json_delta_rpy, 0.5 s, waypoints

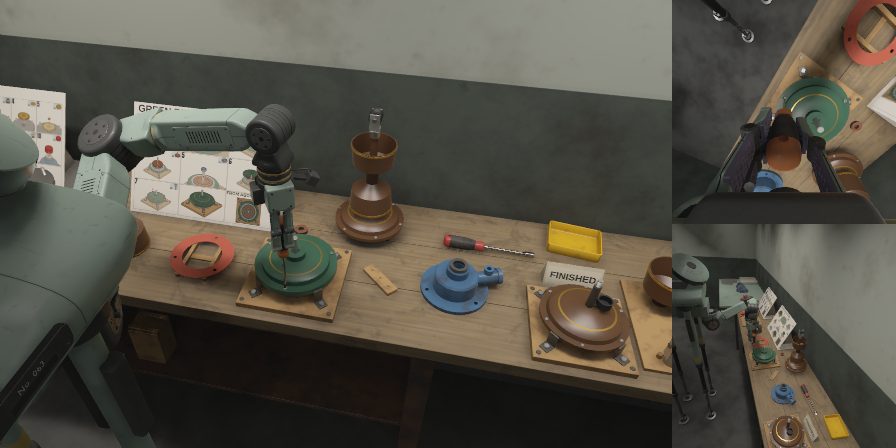R 529 -247 223, 0 0 -100, 84 54 0, 30. Base. Camera -224 -529 934, 74 16 -65, 22 -98 1

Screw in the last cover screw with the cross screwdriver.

{"arm": {"position": {"x": 3.9, "y": 0.9, "z": -2.0}, "rotation": {"roll": 0.0, "pitch": 0.0, "yaw": -67.9}, "grip": 0.18}, "base": {"forward": 0.1, "left": 0.2, "turn_left": 0.0}}
